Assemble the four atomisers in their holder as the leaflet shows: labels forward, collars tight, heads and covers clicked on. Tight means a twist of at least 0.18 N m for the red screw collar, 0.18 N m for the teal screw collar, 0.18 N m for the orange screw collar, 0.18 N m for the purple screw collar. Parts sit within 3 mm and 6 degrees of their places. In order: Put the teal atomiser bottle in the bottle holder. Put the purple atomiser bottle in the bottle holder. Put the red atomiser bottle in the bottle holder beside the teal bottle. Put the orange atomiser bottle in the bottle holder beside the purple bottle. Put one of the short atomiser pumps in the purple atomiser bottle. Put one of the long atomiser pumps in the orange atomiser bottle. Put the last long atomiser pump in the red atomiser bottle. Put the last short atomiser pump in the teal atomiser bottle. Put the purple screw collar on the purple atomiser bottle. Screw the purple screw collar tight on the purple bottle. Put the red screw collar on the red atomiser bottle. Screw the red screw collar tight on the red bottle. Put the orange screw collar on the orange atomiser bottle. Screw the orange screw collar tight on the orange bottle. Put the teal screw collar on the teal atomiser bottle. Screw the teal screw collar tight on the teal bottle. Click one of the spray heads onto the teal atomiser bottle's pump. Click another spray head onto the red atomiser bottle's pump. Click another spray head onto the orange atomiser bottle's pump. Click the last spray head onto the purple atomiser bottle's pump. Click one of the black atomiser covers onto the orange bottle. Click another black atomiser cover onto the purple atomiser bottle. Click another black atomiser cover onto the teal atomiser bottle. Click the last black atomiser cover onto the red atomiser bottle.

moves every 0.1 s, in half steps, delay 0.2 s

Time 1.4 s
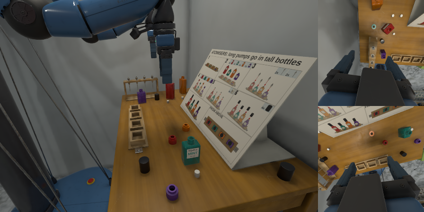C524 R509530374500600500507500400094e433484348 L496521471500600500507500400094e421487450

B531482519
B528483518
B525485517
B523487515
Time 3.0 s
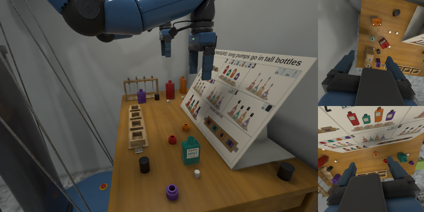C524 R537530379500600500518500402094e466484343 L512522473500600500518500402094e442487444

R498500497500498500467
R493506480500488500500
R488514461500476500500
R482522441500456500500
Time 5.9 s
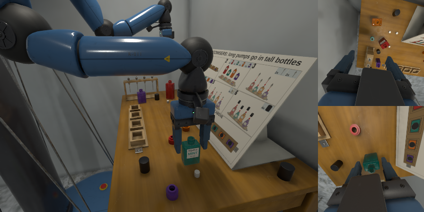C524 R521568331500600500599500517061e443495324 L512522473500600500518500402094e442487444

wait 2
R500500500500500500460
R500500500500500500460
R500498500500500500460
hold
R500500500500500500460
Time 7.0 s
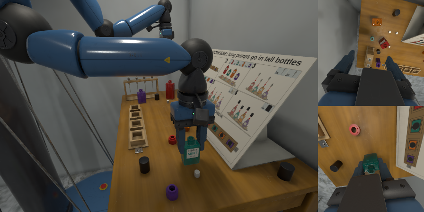C524 R521568331500600500599500517043e443495324 L512522473500600500518500402094e442487444

R478456527500518500500
R463460546500530500500
R450464566500542500500
R440470576500550500500
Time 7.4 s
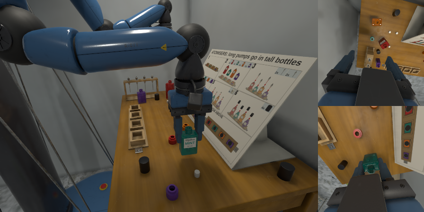C524 R519560334500600500600500510043e440495324 L512522473500600500518500402094e442487444

R438474580501556502500
R439480582501560502500
R439484582501562502500
R439488582503564500500
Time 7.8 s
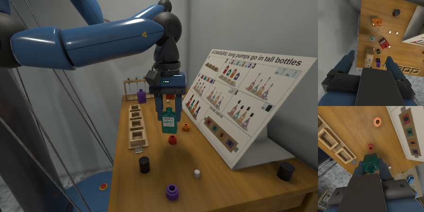C524 R507553350501600499596499473043e431496324 L512522473500600500518500402094e442487444

R441490584503564500500
R439494585501562502500
R436500584501562502500
R438506583501558502500
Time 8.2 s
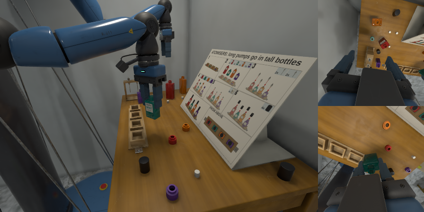C524 R494550368501600499572499431043e427497324 L512522473500600500518500402094e442487444

R441512581501552502500
R451520571503542500500
R461528558503532500500
R474532538501522502500
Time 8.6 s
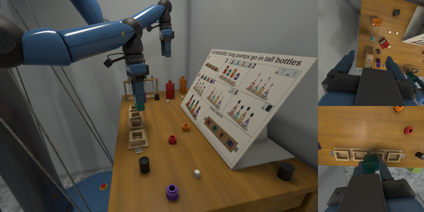C524 R480551387500600499536499407043e428496327 L512522473500600500518500402094e442487444

R489532519501512502500
R496524505
hold
R500502500
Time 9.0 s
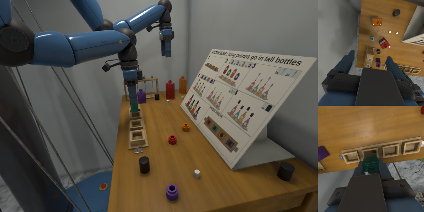C524 R474558395500600499519499402043e429496330 L512522473500600500518500402094e442487444

R500500500
hold
hold
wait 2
R500512500
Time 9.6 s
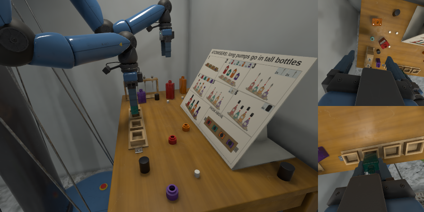C524 R474559395500600500519500402043e429496330 L512522473500600500518500402094e442487444

R500526500
R500528500
R500524500
R500518500
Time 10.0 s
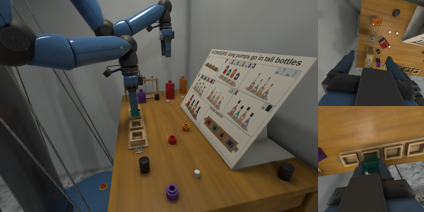C524 R474563395500600500519500402043e429496330 L512522473500600500518500402094e442487444

R500512500
R500506500
hold
hold
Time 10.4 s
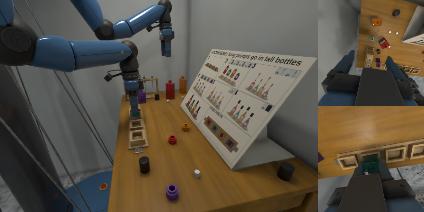C524 R474567395500600500519500402043e430496330 L512522473500600500518500402094e442487444

R500500500500500500518 L500500500500500500467
hold
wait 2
R500500500
hold
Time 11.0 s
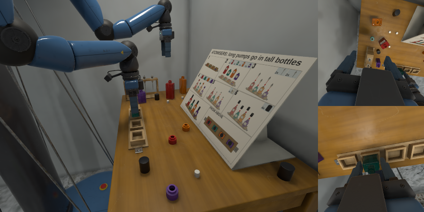C524 R474567396500600500519500402061e430496330 L512522473500600500518500402077e442487444

R500488500 L492504493500506500500
R500464500 L479516483500516500500
R499448496500498500500 L464528470500530500500
R501442489500494500500 L449536456500548500500
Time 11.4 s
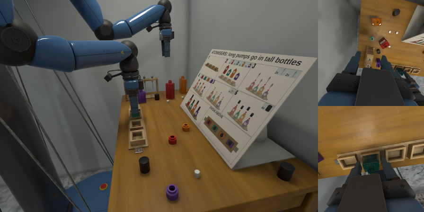C524 R474566396500600500519500402061e430496330 L512522473500600500517500401061e441487443

R511448469498486501500 L440542448500562500500
R523460445498474501500 L435544444500572500500
R532474420500464500500 L431544447500578500500
R538486402500454500500 L432544451500578500500
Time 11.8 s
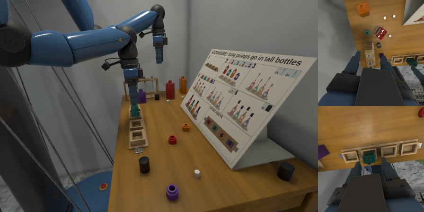C524 R475554392500600500524500403061e428496328 L501530464500600500482500402061e429493437

R541494393499446498500 L433550453500578500500
R539500390499440498500 L436554456500576500500
R537506391499438498500 L444556460500568500500
R537512391499436498500 L456558466498554501500
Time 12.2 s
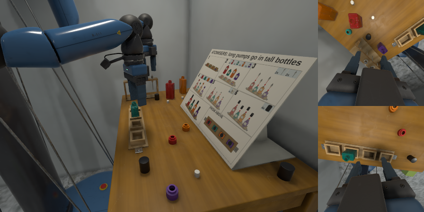C524 R483550372499600500555501417061e422497321 L486540453500600500429500429061e411496430

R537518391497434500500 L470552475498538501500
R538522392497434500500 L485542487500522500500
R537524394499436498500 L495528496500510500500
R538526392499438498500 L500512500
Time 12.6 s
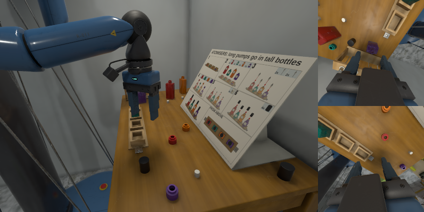C524 R491552348499600501588501453061e417496319 L476553445500600500406500465061e399496427

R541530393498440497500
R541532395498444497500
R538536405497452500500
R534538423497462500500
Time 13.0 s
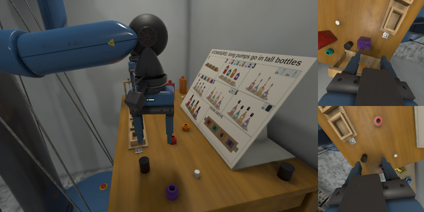C524 R500558324500600501600500499061e420497322 L475556445500600500405500469061e398496427

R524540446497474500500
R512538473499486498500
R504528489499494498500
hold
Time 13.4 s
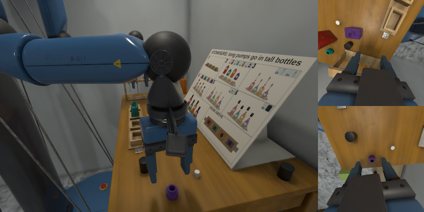C524 R506566307500600501596500528061e429497321 L476556445500600500405500469061e398496426

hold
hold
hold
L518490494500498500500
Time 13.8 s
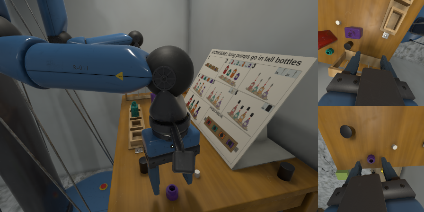C524 R507570306500600500595500530061e430496321 L475556445500600500405500469061e398496426

L537480486
L555476480500496500500
L566478477500492500500
L563492477500492500500
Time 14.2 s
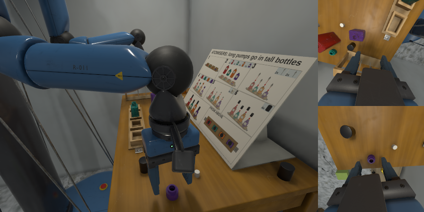C524 R507570306500600500595500530061e430496321 L479554443500600500405500468061e401497427

L551510478
L532522486500498500500
L515524493
L504516499
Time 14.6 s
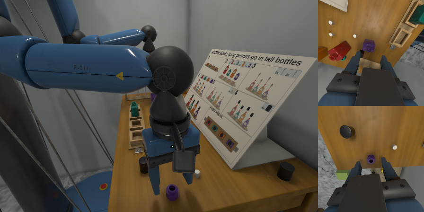C524 R507570306500600500595500530061e430496321 L493553438500600500407500463061e413496429

hold
hold
hold
hold
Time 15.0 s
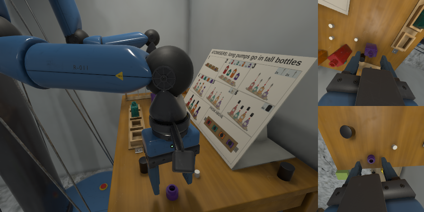C524 R507570306500600500595500530061e430496321 L495556438499600500407500463061e415496429

L500518500499498498500
L500538500
L498544501
L500540500
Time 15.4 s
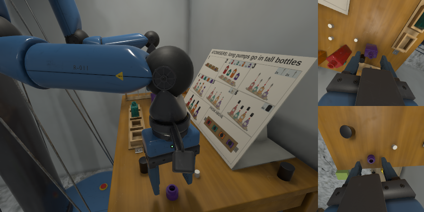C524 R507570306500600500595500530061e430496321 L495559438500600500407500462061e415496429

L500532500
L500520500
R500500500 L500510500
hold
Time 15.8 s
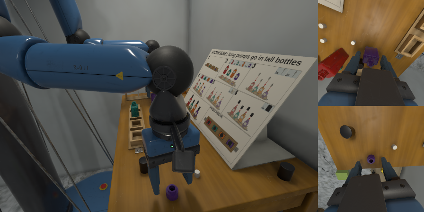C524 R507570306500600500595500530061e430496321 L495567438500600500407500462061e416496429

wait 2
L498500501500500500460
L498500501500500500460
L500498500500500500460
hold
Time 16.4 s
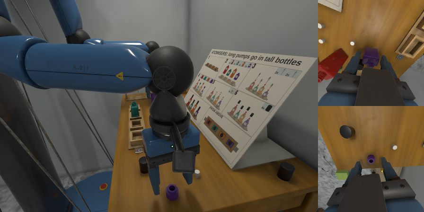C524 R507570306500600500595500530061e430496321 L495568438500600500407500462061e416496429

L500500500500500500460
L500500500500500500490
L499490498500500500490
L500470497500498500490
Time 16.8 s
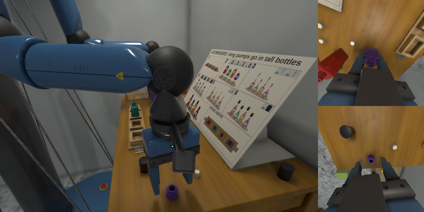C524 R507570306500600500595500530061e430496321 L495568438500600500407500462043e416496429

L499458486500492500500
L496454465500484500500
L492458440500474500500
L488462419500464500500
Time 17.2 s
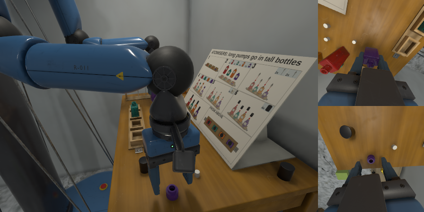C524 R507570306500600500595500530061e430496321 L495562435500600500409500458043e415496429

L486468403500456500500
L486474397498452501500
L487478394498448501500
L485482393498444501500
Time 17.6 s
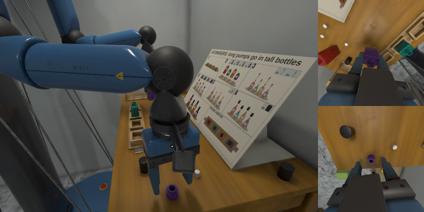C524 R507570306500600500595500530061e430496321 L492554417501600501425501433043e412496427

L485486393498442501500
L484492391498444501500
L483496392497444500500
L481500391497446500500
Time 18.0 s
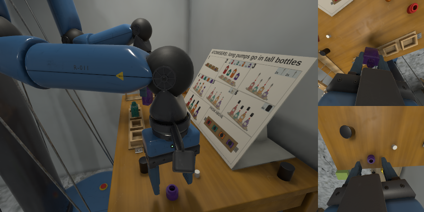C524 R507570306500600500595500530061e430496321 L488550393500600501460501409043e414496424

L481506393498450501500
L482512401500454500500
L484520414500462500500
L488526431497472500500
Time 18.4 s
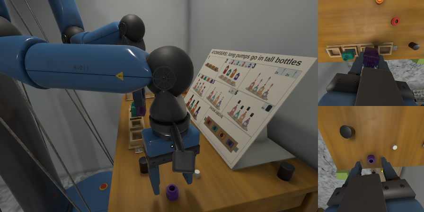C524 R507570306500600500595500530061e430496321 L484551370500600501498501400043e419495418

L492530453497482500500
L496534478498490501500
L500526493
hold
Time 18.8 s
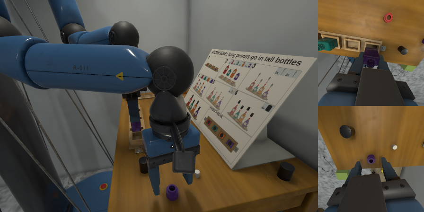C524 R507570306500600500595500530061e430496321 L482556357500600501516501401043e423493411

hold
hold
hold
hold
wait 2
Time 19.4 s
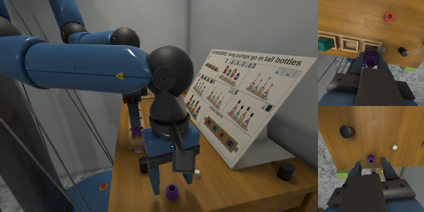C524 R507570306500600500595500530061e430496321 L481559356499600500518500402043e423493410

L500514500
L498526501500498497500
L498528501
L500524500
L500518500
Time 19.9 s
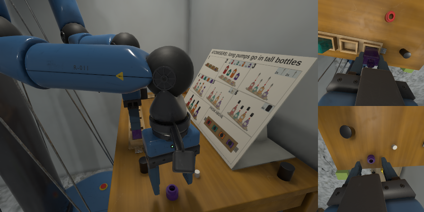C524 R507570306500600500595500530061e430496321 L481563356500600500519500402043e423493410

L500512500
L500506500
hold
hold
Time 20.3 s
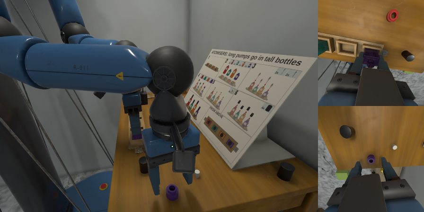C524 R507570306500600500595500530061e430496321 L481567356501600500519500402043e424493410

L500502500500500500518
hold
hold
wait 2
L500498500
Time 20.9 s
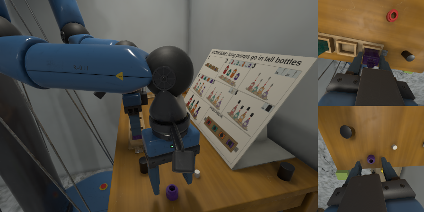C524 R507570306500600500595500530061e430496321 L481567356500600500519500402057e424493410

L500486500
L498466501
L500450503
L502444509500502500500
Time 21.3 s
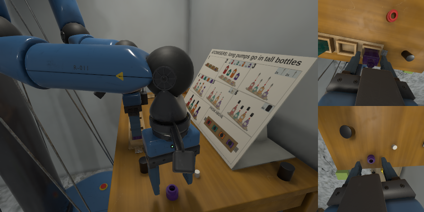C524 R507570306500600500595500530061e430496321 L481567356500600500519500402061e424493410

L507448525500506500500
L515458549501508502500
L525468574501512502500
L531472592500516500500
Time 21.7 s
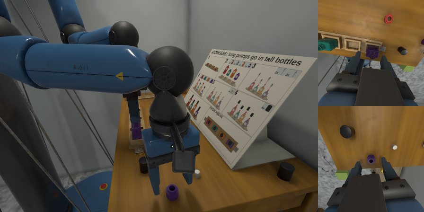C524 R507570306500600500595500530061e430496321 L482554359501600500517500401061e422493412

L534474603500520500500
L535476607503522500500
L536480609503522500500
L537482608500524500500
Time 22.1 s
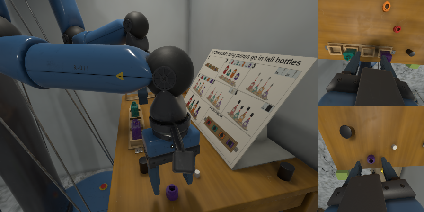C524 R507570306500600500595500530061e430496321 L489548378500600499505499400061e420495419

L537482608502526499500
L539484609503526500500
L540486608503524500500
L540490608502524499500
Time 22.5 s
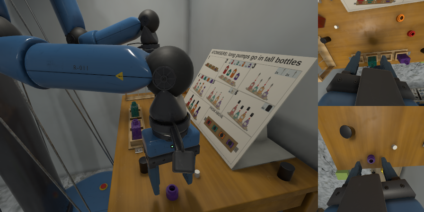C524 R507570306500600500595500530061e430496321 L496543402500600500486500401061e420495424

L539494609500524500500
L540496611500524500500
L540500608502522499500
L536506603503518500500
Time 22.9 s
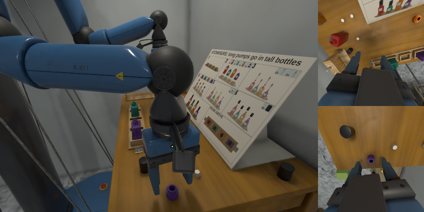C524 R507570306500600500595500530061e430496321 L505541426500600499468499405061e426494428

L532514591503516500500
L528522572502512499500
L519526548502508499500
L508530524
